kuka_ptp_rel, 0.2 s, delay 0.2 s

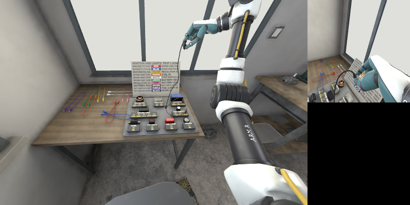R joints 85 31 69 68 -105 4, 610 -307 468, 8 55 -83, 89 33 31, 0, tips 14 37 124, 16 58 126, 7 45 62, -10 43 56, -22 42 51. Torso joints 306. Base. Camera 113 -10 594, 71 -20 -68, -25 -97 3

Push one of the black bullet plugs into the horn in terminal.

PTP_REL {A1 0.21, A2 -1.01, A3 -0.47, A4 -1.82, A5 0.50, A6 4.95}
